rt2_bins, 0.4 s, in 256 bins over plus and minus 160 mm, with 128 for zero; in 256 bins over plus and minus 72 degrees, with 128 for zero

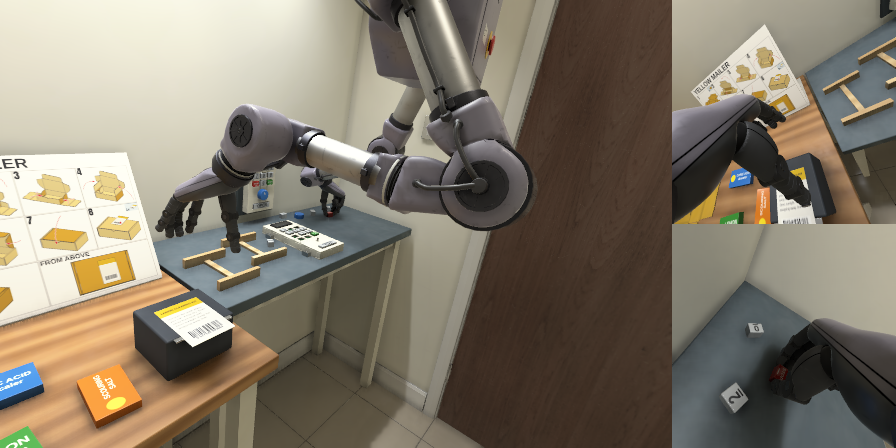R 401 -500 22, 0 0 -100, -41 -91 0, 21, tips 15 29 124, 22 65 125, 5 65 125, -11 40 64, -27 37 58. L 260 300 188, 0 0 -100, -100 0 0, 96, tips 15 12 123, 26 -105 124, 5 -106 125, -16 -106 122, -40 -102 103. Base. Camera -168 744 443, 37 -87 -32, -89 -43 13

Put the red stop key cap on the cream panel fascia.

0 127 132 144 128 128 132 240 128 130 128 128 125 128 128 125 128 128 128 126 128 128 126 128 128 128 128 128 128 0 128 128 128 128 128 128 128 128 128 128 128 128 128 128 128 128 128 128
